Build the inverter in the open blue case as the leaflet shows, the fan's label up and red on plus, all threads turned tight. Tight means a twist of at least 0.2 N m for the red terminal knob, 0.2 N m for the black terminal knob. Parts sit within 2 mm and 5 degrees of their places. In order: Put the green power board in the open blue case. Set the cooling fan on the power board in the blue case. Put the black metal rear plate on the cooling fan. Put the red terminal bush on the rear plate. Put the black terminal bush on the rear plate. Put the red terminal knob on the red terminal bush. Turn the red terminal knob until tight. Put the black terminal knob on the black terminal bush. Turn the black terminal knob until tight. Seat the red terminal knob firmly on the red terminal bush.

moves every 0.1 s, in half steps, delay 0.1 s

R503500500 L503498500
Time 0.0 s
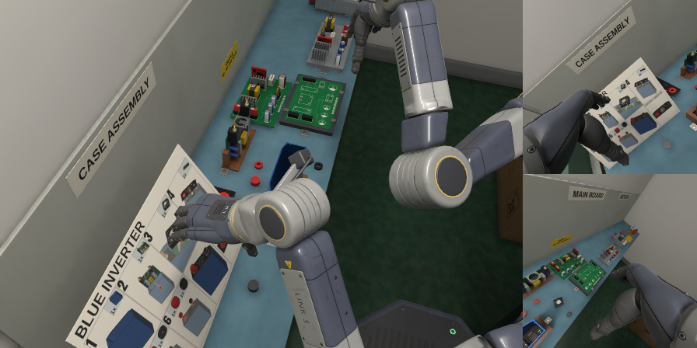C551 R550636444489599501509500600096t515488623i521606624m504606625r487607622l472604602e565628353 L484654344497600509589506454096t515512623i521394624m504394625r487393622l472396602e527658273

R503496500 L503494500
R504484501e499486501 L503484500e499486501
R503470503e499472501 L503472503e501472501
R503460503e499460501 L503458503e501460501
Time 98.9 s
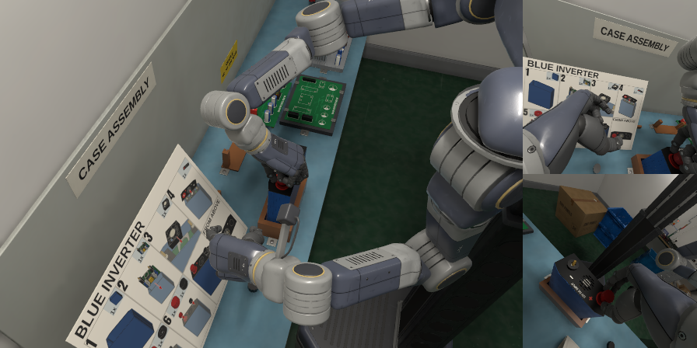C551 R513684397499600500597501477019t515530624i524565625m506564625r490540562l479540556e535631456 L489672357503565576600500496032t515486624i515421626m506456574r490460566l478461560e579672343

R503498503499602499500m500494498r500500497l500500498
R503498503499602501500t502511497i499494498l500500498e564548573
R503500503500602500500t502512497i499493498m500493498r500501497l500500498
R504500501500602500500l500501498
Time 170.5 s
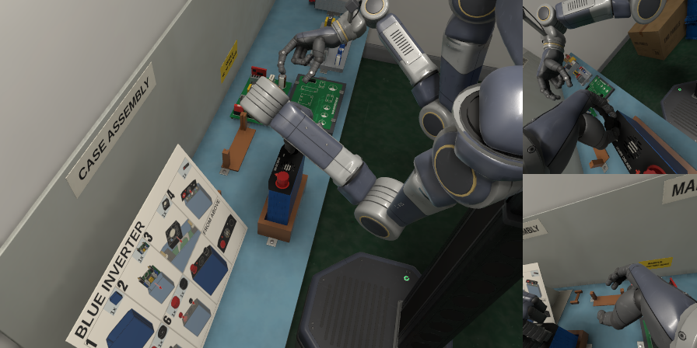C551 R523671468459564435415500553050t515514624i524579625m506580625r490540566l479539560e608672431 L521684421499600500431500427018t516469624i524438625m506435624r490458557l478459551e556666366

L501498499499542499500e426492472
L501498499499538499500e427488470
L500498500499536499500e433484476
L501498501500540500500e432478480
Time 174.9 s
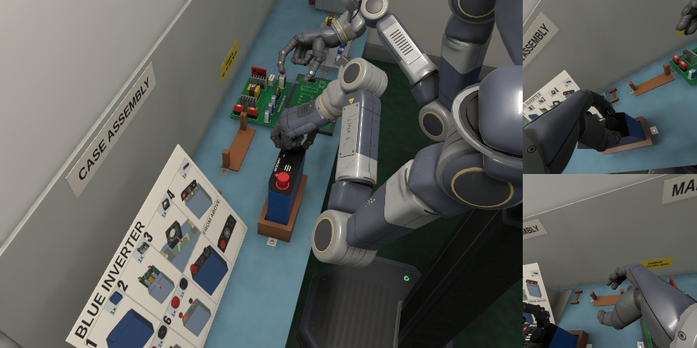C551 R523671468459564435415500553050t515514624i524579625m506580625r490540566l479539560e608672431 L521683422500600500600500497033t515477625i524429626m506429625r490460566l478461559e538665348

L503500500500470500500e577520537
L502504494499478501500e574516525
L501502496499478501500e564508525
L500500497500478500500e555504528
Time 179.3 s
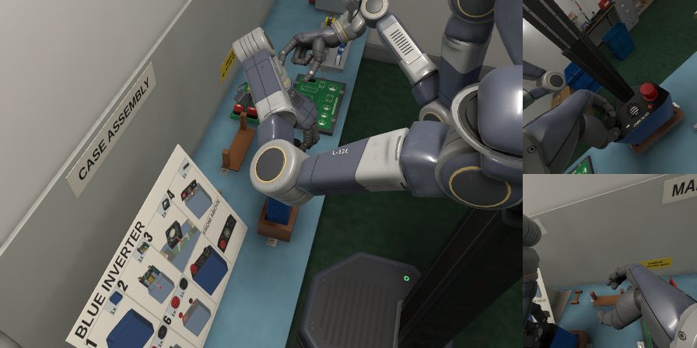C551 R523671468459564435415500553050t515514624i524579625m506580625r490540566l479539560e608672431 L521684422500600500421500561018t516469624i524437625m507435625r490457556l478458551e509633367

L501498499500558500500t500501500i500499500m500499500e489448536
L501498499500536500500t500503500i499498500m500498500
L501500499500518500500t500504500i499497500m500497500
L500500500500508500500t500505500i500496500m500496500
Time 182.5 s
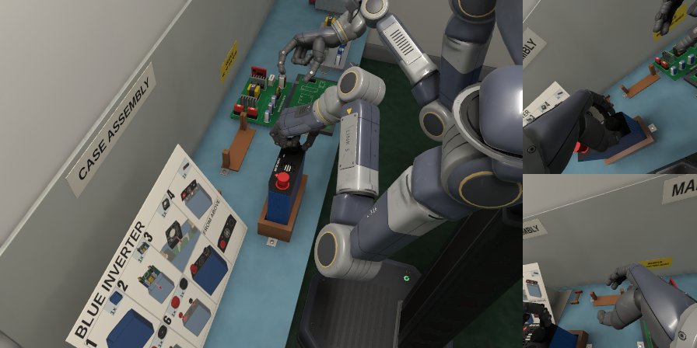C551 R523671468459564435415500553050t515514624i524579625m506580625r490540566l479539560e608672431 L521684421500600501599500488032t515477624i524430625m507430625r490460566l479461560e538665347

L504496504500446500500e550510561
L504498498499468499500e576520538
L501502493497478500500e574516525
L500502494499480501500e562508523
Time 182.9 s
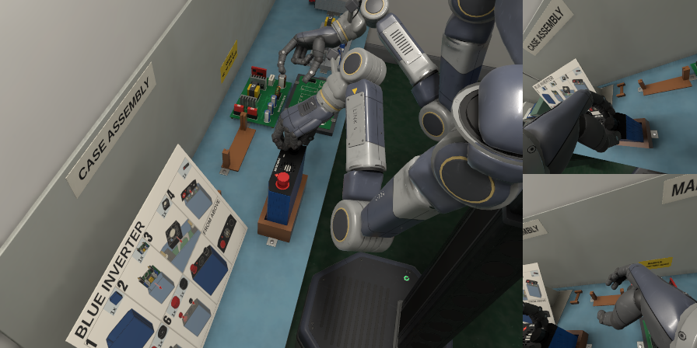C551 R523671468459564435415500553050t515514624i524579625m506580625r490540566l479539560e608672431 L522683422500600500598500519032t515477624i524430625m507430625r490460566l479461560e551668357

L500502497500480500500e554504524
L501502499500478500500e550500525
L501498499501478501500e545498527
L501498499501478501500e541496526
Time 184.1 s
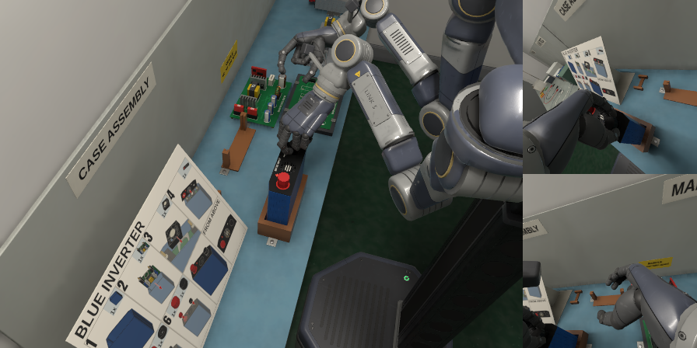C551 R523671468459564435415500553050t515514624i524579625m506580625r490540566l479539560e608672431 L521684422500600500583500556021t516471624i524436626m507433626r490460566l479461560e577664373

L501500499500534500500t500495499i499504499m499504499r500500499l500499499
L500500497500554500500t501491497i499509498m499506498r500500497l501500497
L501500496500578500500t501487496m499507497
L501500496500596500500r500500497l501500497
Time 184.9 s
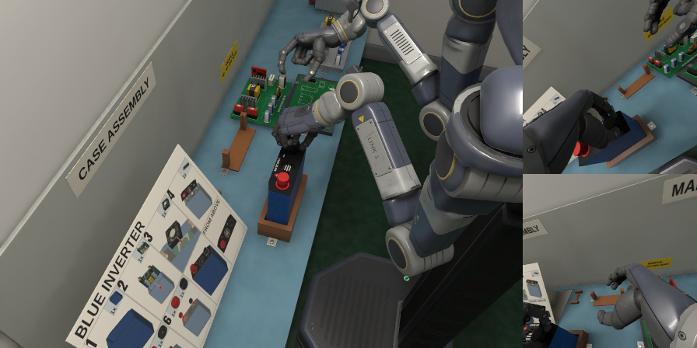C551 R523671468459564435415500553050t515514624i524579625m506580625r490540566l479539560e608672431 L522684421500600499584499445018t516469624i524438626m506435625r490460560l479461555e572672346

L500500497500602500500
L498500496501602499500r500499498l500499498
L497500497501602499500
L497500500501602499500
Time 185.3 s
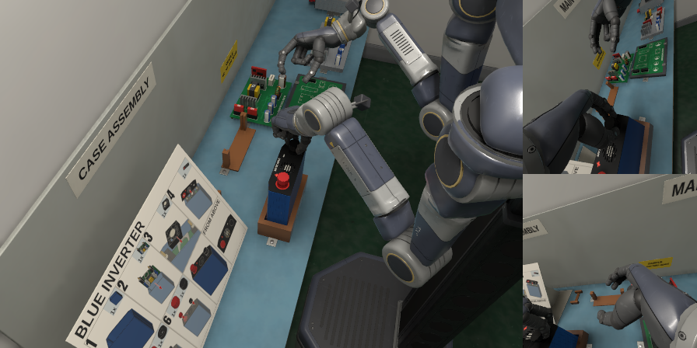C551 R523671468459564435415500553050t515514624i524579625m506580625r490540566l479539560e608672431 L522684421500600499522499403017t516469624i524438625m506435625r491460558l479460552e570672348

L497500500501602499500t499487496r499499499l500499499e467484583
L499500499500602500500
L500500500500604500500
L499498501500594497500t498487496r500498499l500499499
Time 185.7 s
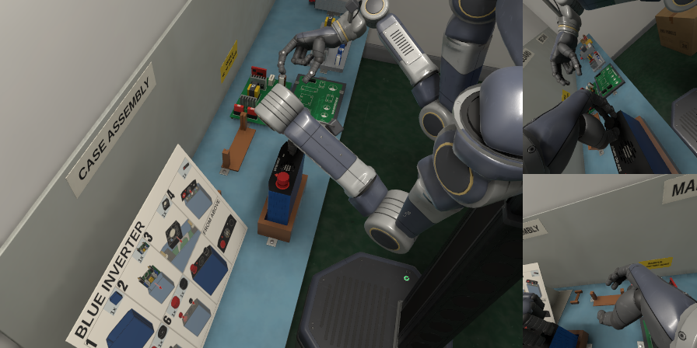C551 R523671468459564435415500553050t515514624i524579625m506580625r490540566l479539560e608672431 L521684421499600500448499414018t516469624i524438625m506435625r490459557l478459552e561668364

L499496501500568497500e436480521
L499498501500546500500e431490481
L500498500500538500500e429492469
L501498499499536499500e430488473
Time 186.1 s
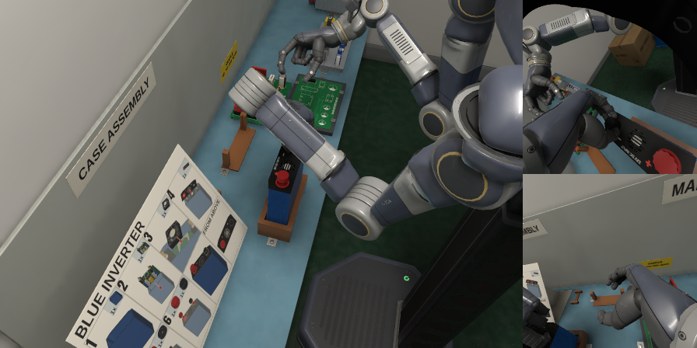C551 R523671468459564435415500553050t515514624i524579625m506580625r490540566l479539560e608672431 L521684421499600501418500443018t516470624i524438625m506435625r490457556l478458551e547665363

L501498499499536499500e434482478
L500498500500546500500e425472482
L499498501499558501500e413458487
L499498499497566500500e409444494
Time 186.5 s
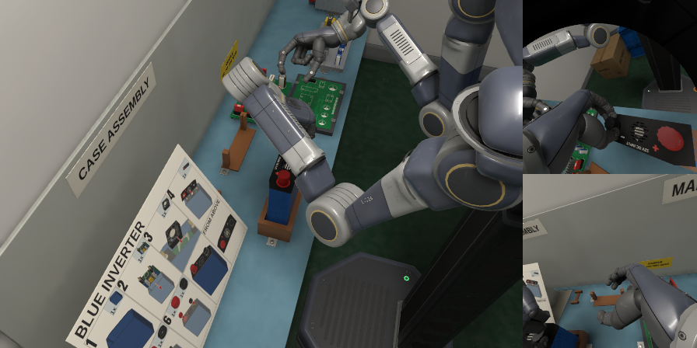C551 R523671468459564435415500553050t515514624i524579625m506580625r490540566l479539560e608672431 L521684422499600501403499475018t516469624i524438625m506435625r490457556l478458551e531660359

L499498499499578499500e405426507
L499498499499592499500e408406522
L499498499499598501500e420394539
L499498499499600501500t498488496i499506498e442394550
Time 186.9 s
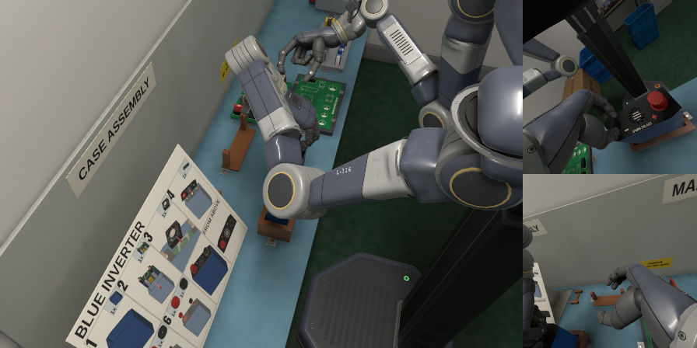C551 R523671468459564435415500553050t515514624i524579625m506580625r490540566l479539560e608672431 L521684422499600500408499540018t515469624i524438625m506435625r490457556l478458551e513641363

L500498500499586499500t499495498i499503499m500502499e466412550
L501498499499564499500t500501500i500499500m500499500e485438541
L500498497500542500500t500502500i500498500m500498500
L499498499499526501500t500502500i500497500m500497500e498476517
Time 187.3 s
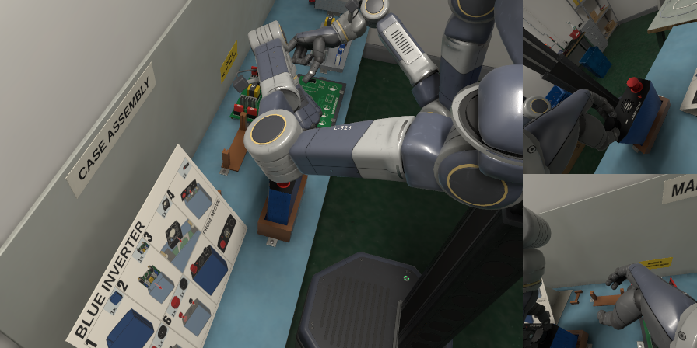C551 R523671468459564435415500553050t515514624i524579625m506580625r490540566l479539560e608672431 L521684422500600500439500579021t516471624i524436626m506434625r490457556l478458551e508628371

L499498499499512501500t499503500i500497500m500496500
L500498500t500505500i499494499m500496500r500502502l500501501
Li499494499r500502506l501502505
Li499495500r500500505l500501504
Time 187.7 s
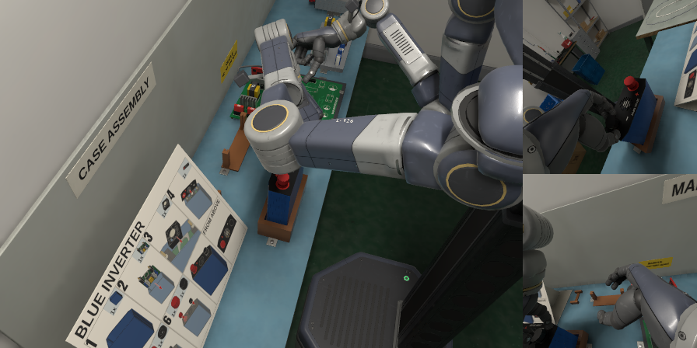C551 R523671468459564435415500553050t515514624i524579625m506580625r490540566l479539560e608672431 L521684422500600499444500583029t515475624i524431625m506430625r490458557l478459551e508626372

Lt500501500i500499500r500501503l500501503
Lr500500502l500500502
Li500501500r500500503
L498498496r500499503
Lr500500502l500500502
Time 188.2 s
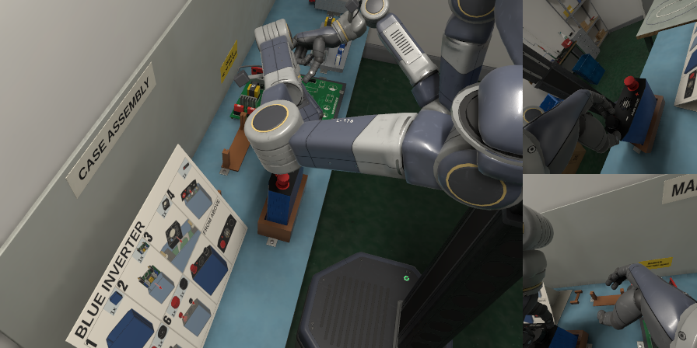C551 R523671468459564435415500553050t515514624i524579625m506580625r490540566l479539560e608672431 L521684422500600499443500582033t515477624i524429625m506429625r490459563l478460556e508626372

Lr500500502
Lr500501501
Lr500501501l501500501
L503498497501494501500r500501501
L503500497501474501500e492500485
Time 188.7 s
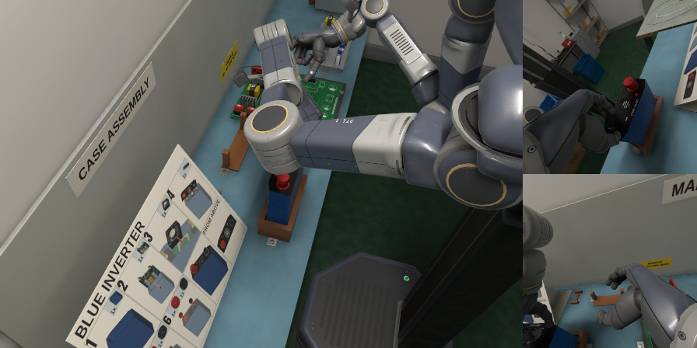C551 R523671468459564435415500553050t515514624i524579625m506580625r490540566l479539560e608672431 L521684422500600499443500582033t515477624i523429625m506429625r490460566l478460558e508626372

L503500497500450500500l500501501
L500498497500422500500
L501500496501402499500e487534427
L500500494501396499500
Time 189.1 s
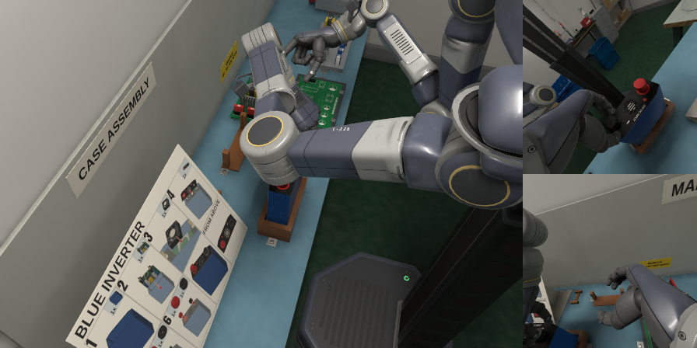C551 R523671468459564435415500553050t515514624i524579625m506580625r490540566l479539560e608672431 L521684422499600500413500549033t515477624i523429625m506429625r490460566l478461559e505631361

L500498494501394501500
L504498496501394501500e510550402
L503498497500394500500
L503500497500396500500
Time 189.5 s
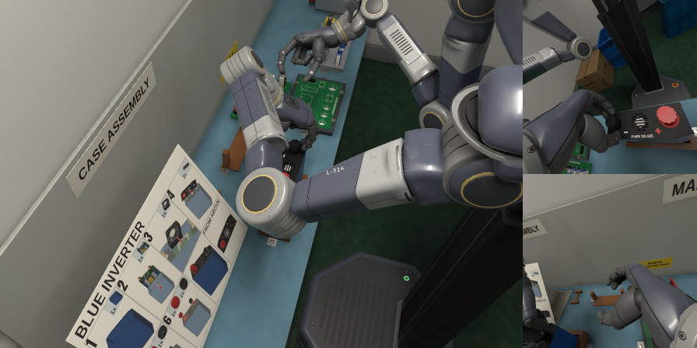C551 R523671468459564435415500553050t515514624i524579625m506580625r490540566l479539560e608672431 L521684421499600500404499471033t515477624i523429625m506429625r490460566l478461560e508641340

L503500497500396500500
L503500497500394500500e555550429
L504498498500394500500
L507498498500394500500
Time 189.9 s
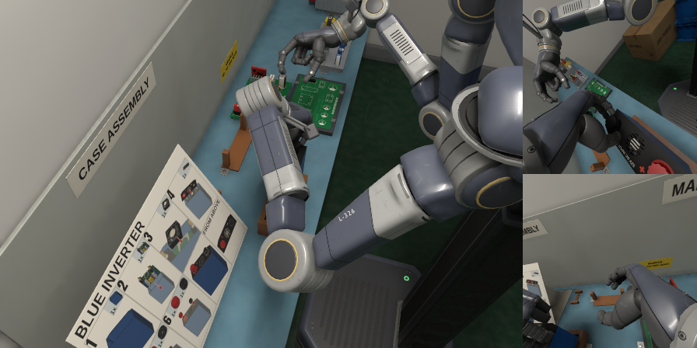C551 R523671468459564435415500553050t515514624i524579625m506580625r490540566l479539560e608672431 L521684421499600499453499411033t515477624i523429625m506429625r490460566l478461560e519653325

L506498500500394500500
L503498500501394501500
L503500500499394501500
L503502500499394501500
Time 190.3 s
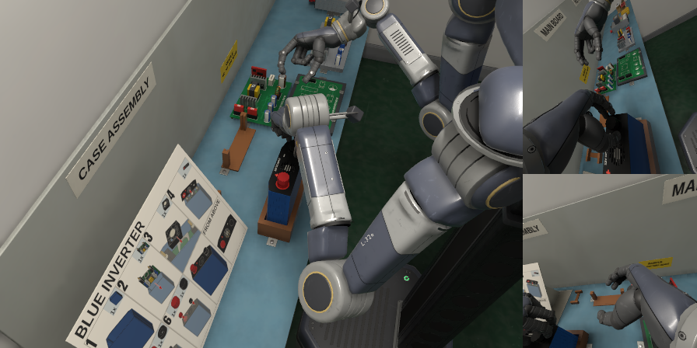C551 R523671468459564435415500553050t515514624i524579625m506580625r490540566l479539560e608672431 L521684421500600500531500405033t515477624i523429625m506429625r490460566l478461560e537665326

L501502499499394501500
L501502499499394501500e498504571
L503504500497394500500
L501502499497394500500
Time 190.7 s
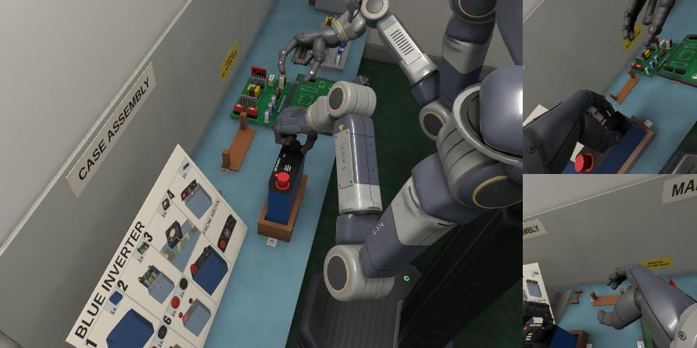C551 R523671468459564435415500553050t515514624i524579625m506580625r490540566l479539560e608672431 L522684421500600501589500455033t515477624i523429625m506429625r490460566l478461560e539667341

L503498503499404501500e493486595
L504494504500436503500e539504570
L504498501500466500500e573518541
L505504494499478499500e575518527
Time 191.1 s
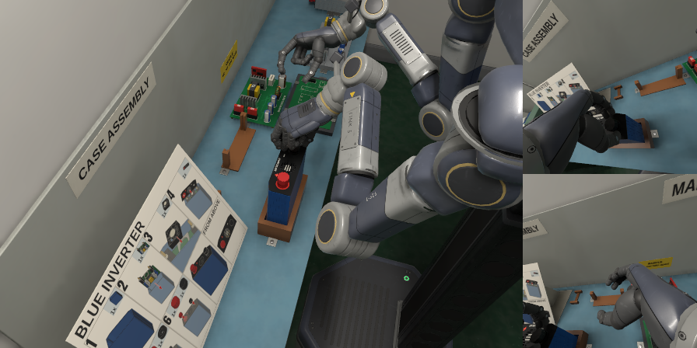C551 R523671468459564435415500553050t515514624i524579625m506580625r490540566l479539560e608672431 L522684422499600501599500512033t515477624i523429625m506429625r490460566l478461560e546667355

L502502494497478500500e565510526
L498500496499478501500e557504526
L499500499500480500500e551500527
L501500499500480500500e545498527
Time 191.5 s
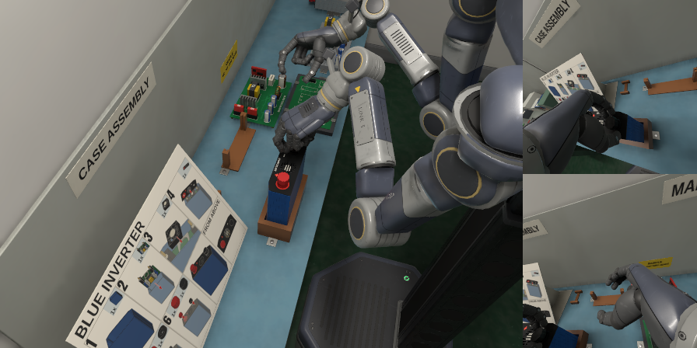C551 R523671468459564435415500553050t515514624i524579625m506580625r490540566l479539560e608672431 L522684421500600500596500527033t515477624i523429625m506429625r490460566l478461560e557669360

L501500499500478500500e543494527
L501500499500478500500e538492526
L501498499501472501500t500494500i500507500m501507500e543488533
L500498497501460501500t500499500i501500500m501500500e555480549
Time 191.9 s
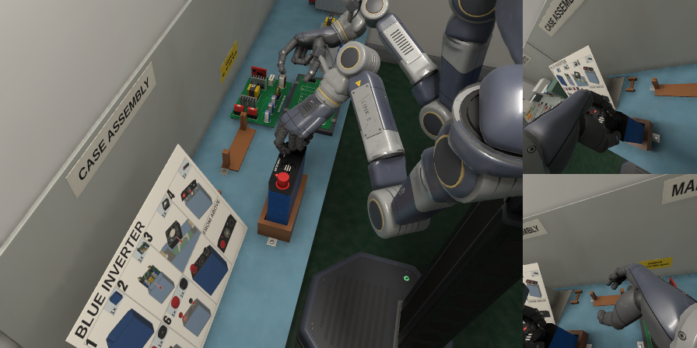C551 R523671468459564435415500553050t515514624i524579625m506580625r490540566l479539560e608672431 L522684422500600500590500544032t516477624i523429625m506430625r490460566l478461560e568667367

L503500497500464500500t500495499i500502499m500502499r500500499l501500499e552476547
L504500498500486500500t499498500i500504500m500505500r500499500l501500500
L501500496500506500500i500504501m500504501e514498499
L501500496500514500500i500503501m500498501e512502492
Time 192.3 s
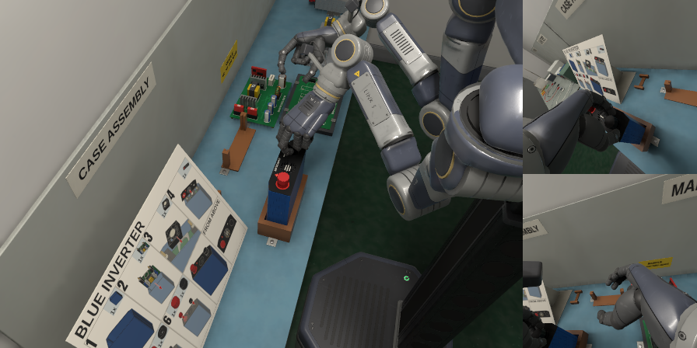C551 R523671468459564435415500553050t515514624i524579625m506580625r490540566l479539560e608672431 L522684422499600500581500559024t515472624i524433625m506433625r490460566l479461559e576664373

L501500499500522500500t500498501i500501500m500497500
L501500499500536500500t500497501i500500499
L501500499500556500500t500496500
L501500496500580500500i499504499m500504499r500500499
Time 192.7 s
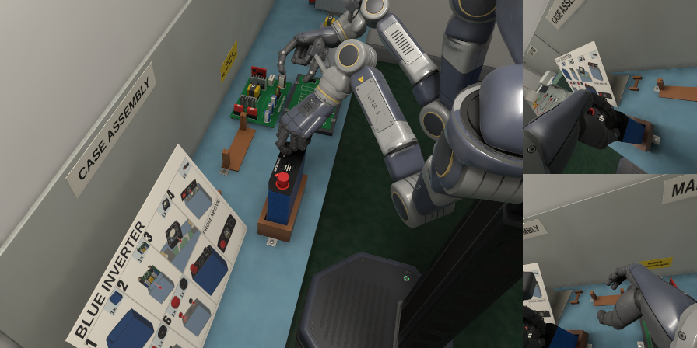C551 R523671468459564435415500553050t515514624i524579625m506580625r490540566l479539560e608672431 L522684422500600500592500540022t515470625i524434625m507431626r490459566l479461559e576667366

L501498496500596500500t501494498i499506499m500506498r500500497l500500498
L500498494500602500500t500493497i499506499l500500497
L500500494500602500500t500491497r500500497
L501498496501602499500t499490497i500505499m500504499r500500497l501500497
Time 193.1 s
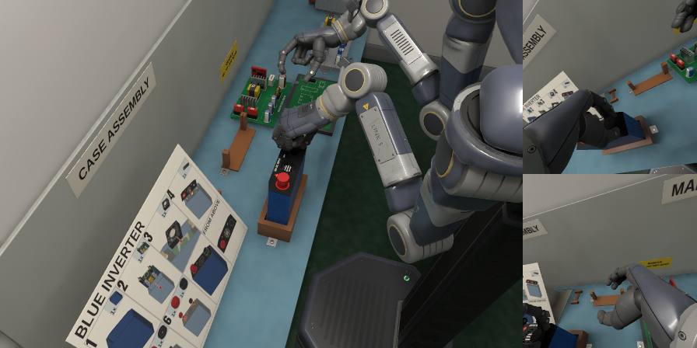C551 R523671468459564435415500553050t515514624i524579625m506580625r490540566l479539560e608672431 L522684421500600499595500470018t517469624i523437625m507434625r490459564l479461557e572672348

L501498496501602499500t499489497m499505499
L500498497503602500500t499488496r500500497l501499498
L497498497503602500500t499487496i499506499m500506498r499500497l500500498
L497498497500604500500m500506498l500500498
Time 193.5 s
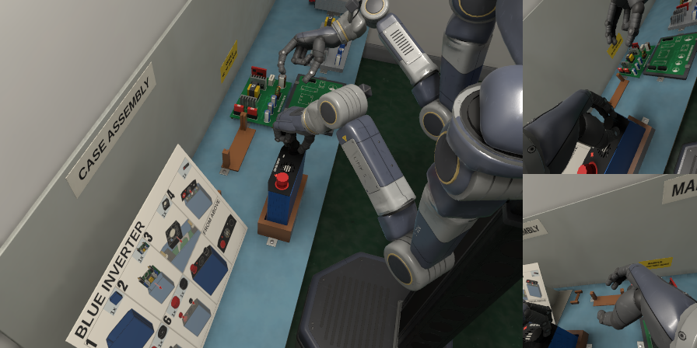C551 R523671468459564435415500553050t515514624i524579625m506580625r490540566l479539560e608672431 L522684421500600499548499412017t516468624i524438625m506434625r491459560l480461554e571672344

L499500499500604500500r500499497l500500498e477490574
L499500501501602499500
L499498501501602499500
L500498500500604497500t499488496r499499499l500499499
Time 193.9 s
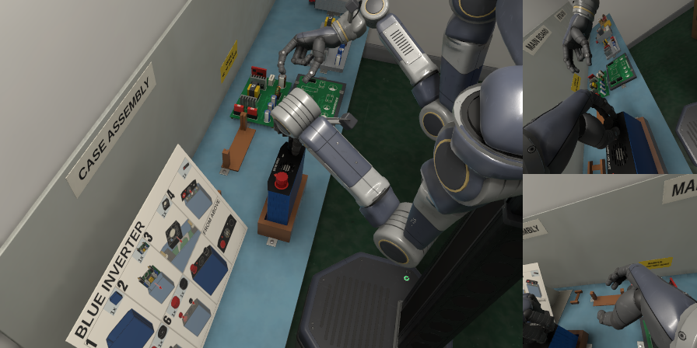C551 R523671468459564435415500553050t515514624i524579625m506580625r490540566l479539560e608672431 L522685421499600500473499404017t516469624i524439625m506435625r490459557l479461552e564669360

L500498500500592497500
L499496501500566500500e440482516
L500496503500544500500t498486496r500499499l500499499e434492481
L500498500500536500500e430492470
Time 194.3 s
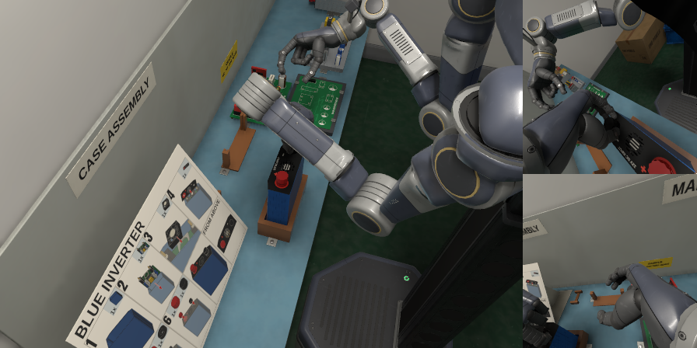C551 R523671468459564435415500553050t515514624i524579625m506580625r490540566l479539560e608672431 L521684421499600500424499435017t516469624i524439625m506435625r490458557l479460551e551666364

L501498499500536500500e433488473
L500498500499536499500e435482477
L500498500499546499500e425472482
L499498501500558500500e413460487
